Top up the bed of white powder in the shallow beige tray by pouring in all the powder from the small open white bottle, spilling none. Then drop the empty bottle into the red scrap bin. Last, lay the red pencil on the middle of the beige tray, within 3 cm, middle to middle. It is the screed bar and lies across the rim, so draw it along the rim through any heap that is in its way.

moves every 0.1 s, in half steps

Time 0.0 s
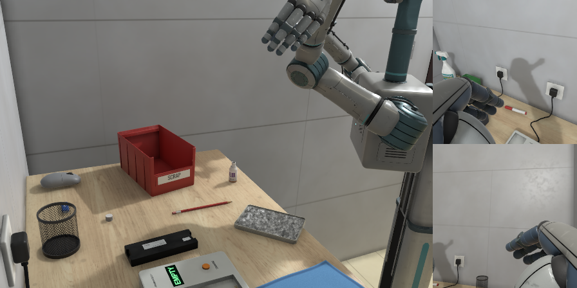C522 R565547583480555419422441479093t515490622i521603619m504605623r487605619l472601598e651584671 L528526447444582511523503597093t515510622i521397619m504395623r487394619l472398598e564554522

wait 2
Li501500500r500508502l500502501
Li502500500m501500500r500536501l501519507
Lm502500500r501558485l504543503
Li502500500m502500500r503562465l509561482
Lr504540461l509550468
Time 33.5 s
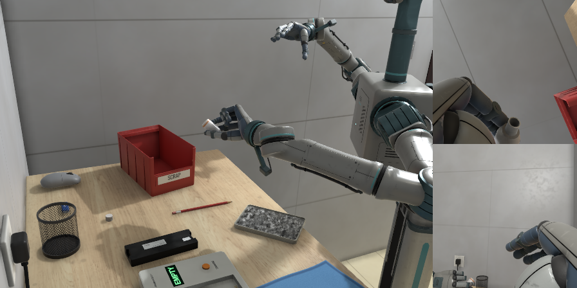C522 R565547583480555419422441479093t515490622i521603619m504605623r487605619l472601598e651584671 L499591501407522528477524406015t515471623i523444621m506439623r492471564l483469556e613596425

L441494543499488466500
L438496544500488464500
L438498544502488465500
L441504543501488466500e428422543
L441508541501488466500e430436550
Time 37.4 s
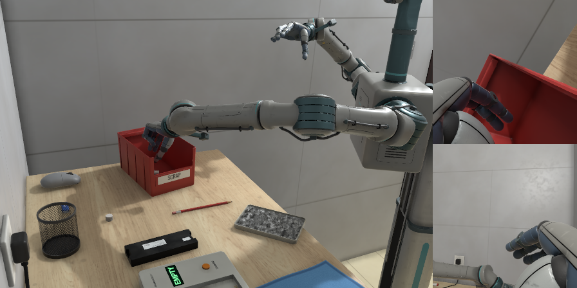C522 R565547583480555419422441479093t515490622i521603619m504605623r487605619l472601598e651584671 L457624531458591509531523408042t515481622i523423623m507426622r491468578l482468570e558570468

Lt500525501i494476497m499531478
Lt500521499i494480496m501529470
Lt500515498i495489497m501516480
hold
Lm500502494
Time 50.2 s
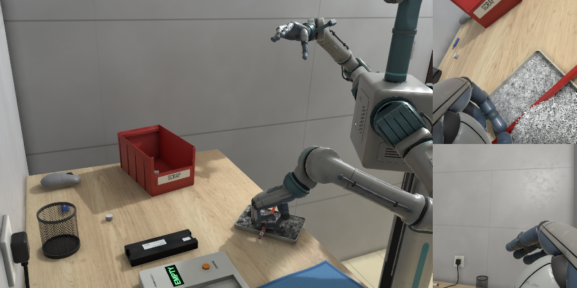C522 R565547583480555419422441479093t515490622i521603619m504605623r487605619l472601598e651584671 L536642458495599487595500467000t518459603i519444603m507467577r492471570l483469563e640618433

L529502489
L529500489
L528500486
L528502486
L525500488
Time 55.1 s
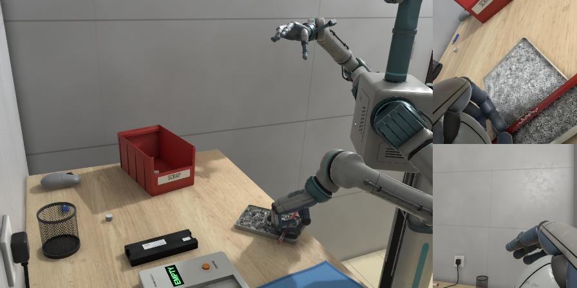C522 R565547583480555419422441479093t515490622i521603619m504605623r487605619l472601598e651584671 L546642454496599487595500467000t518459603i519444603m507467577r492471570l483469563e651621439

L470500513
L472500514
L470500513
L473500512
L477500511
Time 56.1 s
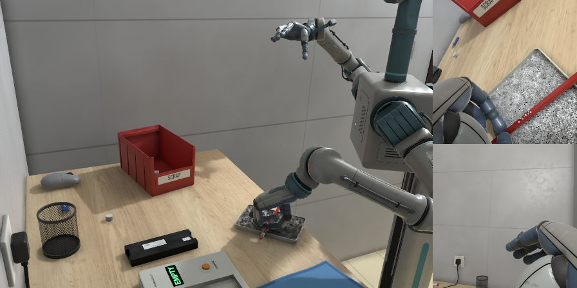C522 R565547583480555419422441479093t515490622i521603619m504605623r487605619l472601598e651584671 L536642458496599487595500467000t518459603i519443603m507467577r492471570l483469563e640619434

Lt499499499m500500501r500500499l500500501
Lt500499500i500501500m500500501r500500499l500500501
Lt500502500i500498500m500500499r499500500l501500500
Lt500504500i499496501m500500499r499500500l501500500
Lt500508500i499493501m500500501r500500501l500500501
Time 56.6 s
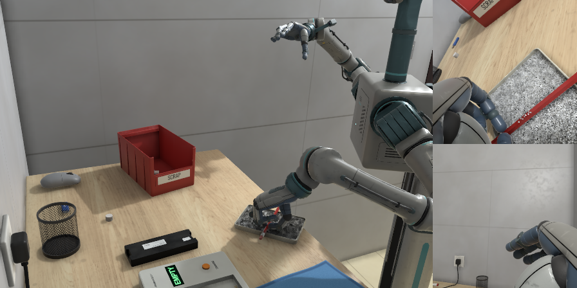C522 R565547583480555419422441479093t515490622i521603619m504605623r487605619l472601598e651584671 L536642458496599487595500467000t518461603i519442603m507467577r491471570l482470563e640619434

Lt500509499i498490502m500499504r500499503l500499502
Lt500509501m499498507r500500504l500498504
Lt500506501m499498507r500500504l500498504
Lr500499503l500499504
Lm500499503r500499503
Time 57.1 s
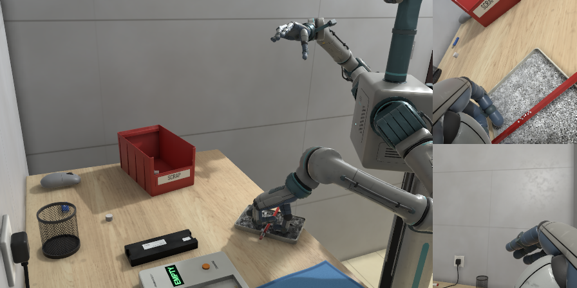C522 R565547583480555419422441479093t515490622i521603619m504605623r487605619l472601598e651584671 L536642458496599487595500467008t518472604i517432605m506465584r491470575l482468567e640619434

L500496500m500499502r500499502
L499482502r500499502l500499502
L499466502t499508502i499492500m500499501l501500503
L500448500t498515508i498483509
L500432500503500499500t498523516i497477515
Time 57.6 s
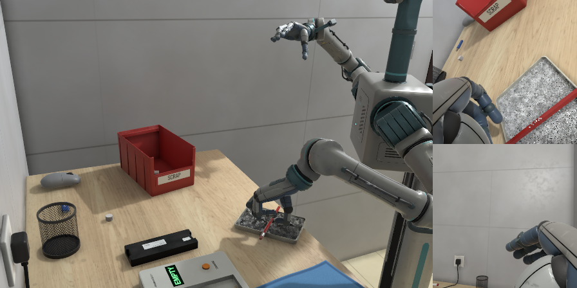C522 R565547583480555419422441479093t515490622i521603619m504605623r487605619l472601598e651584671 L536635458495599487595500467019t517478607i516425607m506464587r491469579l482468570e638617432

L500418500507500498500t499529515i499472511
L501410498510500497500t499524509
L499412497512500496500t500515503
L499424497513500494500
L499440497512500496500
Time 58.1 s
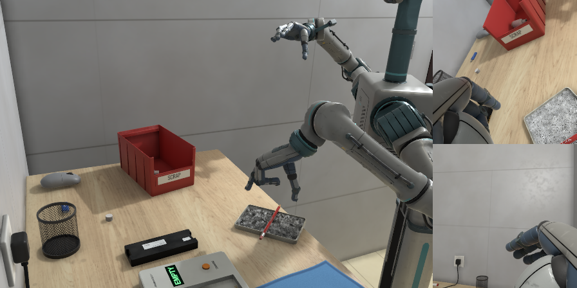C522 R565547583480555419422441479093t515490622i521603619m504605623r487605619l472601598e651584671 L536613458498600496594500467064t516509622i515397618m506464587r491468579l482468571e629610428

L499456497510500497500t499501500
L501478498
L500494500
hold
hold
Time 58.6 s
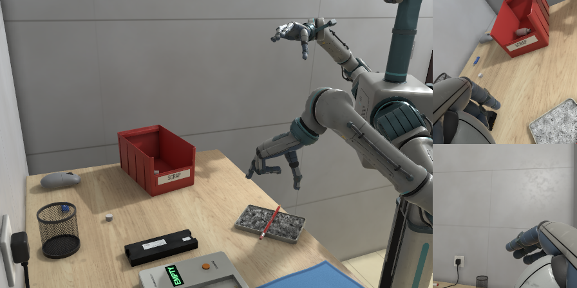C522 R565547583480555419422441479093t515490622i521603619m504605623r487605619l472601598e651584671 L536607458500600500594500467065t515510622i515397618m506464587r491468579l482468571e626608427

hold
hold
hold
hold
hold
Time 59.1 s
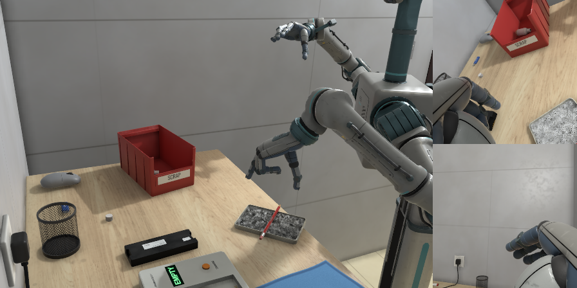C522 R565547583480555419422441479093t515490622i521603619m504605623r487605619l472601598e651584671 L536607458500600500594500467065t515510622i515397618m506464587r491468579l482468571e626608427

done
